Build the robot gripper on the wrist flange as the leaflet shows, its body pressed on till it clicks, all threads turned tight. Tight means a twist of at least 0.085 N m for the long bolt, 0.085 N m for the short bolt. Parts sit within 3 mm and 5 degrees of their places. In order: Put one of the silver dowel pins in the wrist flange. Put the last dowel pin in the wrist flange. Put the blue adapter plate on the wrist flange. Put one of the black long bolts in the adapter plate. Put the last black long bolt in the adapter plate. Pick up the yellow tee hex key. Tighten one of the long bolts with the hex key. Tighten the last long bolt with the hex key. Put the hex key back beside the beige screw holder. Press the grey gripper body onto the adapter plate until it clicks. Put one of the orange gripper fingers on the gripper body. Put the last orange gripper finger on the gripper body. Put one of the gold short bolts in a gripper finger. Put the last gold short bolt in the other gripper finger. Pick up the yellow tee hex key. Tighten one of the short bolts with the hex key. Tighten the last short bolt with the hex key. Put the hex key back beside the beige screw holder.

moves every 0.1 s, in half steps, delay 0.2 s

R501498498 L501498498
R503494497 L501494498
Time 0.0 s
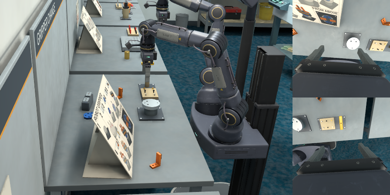C525 R531645765500600500489500599110e605609749 L512666654500600500489500599110e580611615

R504484498e500484500 L504484498e500484500
R503468500e500468500 L504470498e501468498
R503456500e500458500 L503456500e500458500
R501448498e496458502 L501448498e499458502
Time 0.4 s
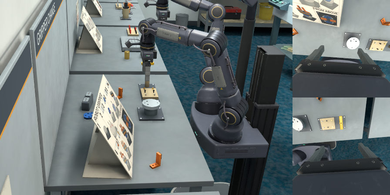C525 R532642765500600500489500599110e605608749 L512663654500600500489500599110e580610615

R503448497e497458500 L501448498e499458502
R503456497e500458500 L503456497e500458500
R503456500e500458500 L504456498e500458500
R503456500e500458500 L503458500e500458500
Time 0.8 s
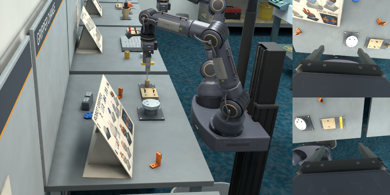C525 R532632765500600500489500599110e604599750 L512653654500600500489500599110e580601616

R503458497e500458500 L501458498e500458500
R503456497e500458500 L501456498e500458500
R503456497e500458500 L501456498e500458500
R503460500e500458500 L503460500e500458500
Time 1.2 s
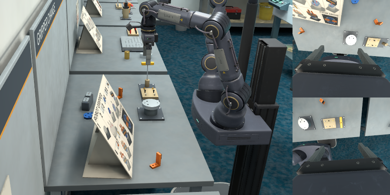C525 R531622765500600500489500599110e604590750 L512644654500600500489500599110e580592616

R503468500e503458500 L504468498e500458497
R503480500e503470500 L504480498e500470497
R503492497 L503494497
hold
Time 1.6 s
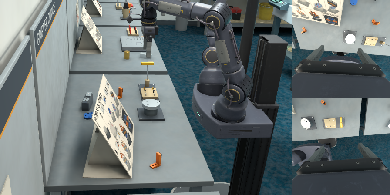C525 R531615765500600500489500599110e604580750 L512636654500600500489500599110e580583615

hold
hold
hold
R499516492500500500460 L510504482
R496538483500498500460 L517512462
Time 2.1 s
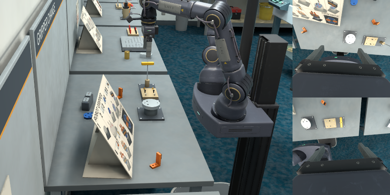C525 R531615765500600500489500599110e605579750 L512636654500600500489500599110e580581615

R493560471500496500460 L523520439
R489578464 L530528421
R487588460502496501460 L535532412
R485594459500496503460 L537532408
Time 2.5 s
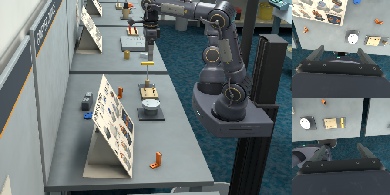C525 R530623762501600500487500599097e606579749 L515639647500600500489500599110e584580610

R485596459499496502460 L537532408
R485594459500496500466 L535532409
R485594459500496500500 L537534410
R485596459499496502500 L538534406
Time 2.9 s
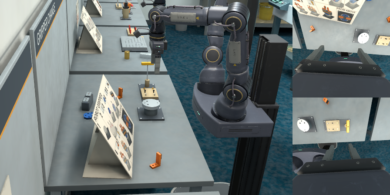C525 R527643753500600500485500599040e605579750 L523646628500600500489500599110e596579601

R485594459500496503500 L538532409
R487594460500496503500 L538532409
R485596459500496500500 L538534406
R486592461500496500500 L535532409
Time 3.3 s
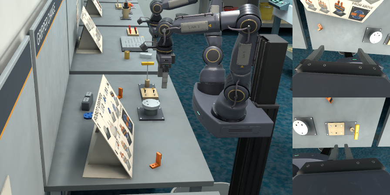C525 R523664744500600500482500598020e596580751 L530654608500600500489500599110e606579595

R484594460499496502500 L535534409
R484596460499496502500 L537534408
R486594461500496503500 L535532412
R486594461502496501500 L538532409
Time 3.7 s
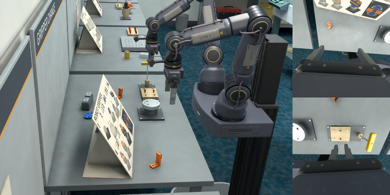C525 R519686735500600500479500598020e581583752 L538662588500600500489500599110e612579593

R487588466500496500500e417538495 L537532410
R489582472 L534534411
R494566482499498502500 L537534408
R498540493 L537532410
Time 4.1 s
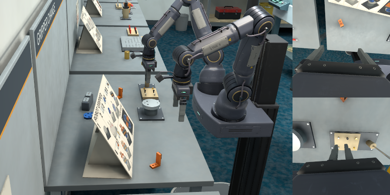C525 R516706727500600501476500597020e563590751 L545669568500600500489500599110e613580593

R503518500 L536532415
L532530422
L522520443
L515512463
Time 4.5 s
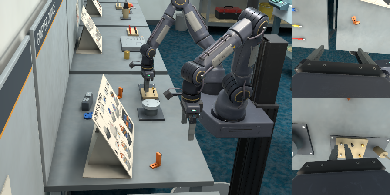C525 R515717725500600500475500597020e554595749 L553677549500600500489500599110e607581591

R502500501 L509504484
hold
hold
hold
